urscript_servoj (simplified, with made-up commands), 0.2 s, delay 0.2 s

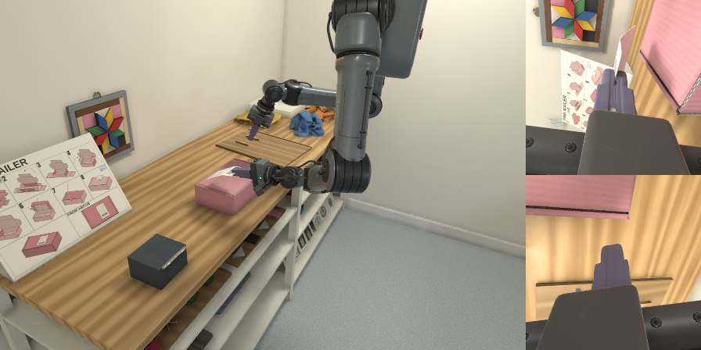R joints -7 7 -12 108 -19 -77 -69, 448 -160 1026, 37 7 -93, 91 20 38, 0. L joints -9 23 -63 88 56 2 -67, 392 105 1006, 98 -12 -17, -17 2 -98, 0. Torso joints 770. Base. Camera -69 1106 1586, 30 -83 -47, -93 -36 3
right: servoj([-0.1225, 0.1197, -0.2041, 1.8812, -0.3399, -1.3362, -1.1996])
right: rq_move(255)
left: servoj([-0.1510, 0.4029, -1.0980, 1.5426, 0.9785, 0.0405, -1.1680])
left: rq_move(254)
set_torso([0.770])
set_base([0.000, 0.000, 0.0000])

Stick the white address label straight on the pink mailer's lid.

right: servoj([-0.1228, 0.1192, -0.2042, 1.8805, -0.3399, -1.3352, -1.1997])
left: servoj([-0.1084, 0.1646, -1.1348, 1.3833, 0.9935, 0.0598, -1.2681])
left: rq_move(255)
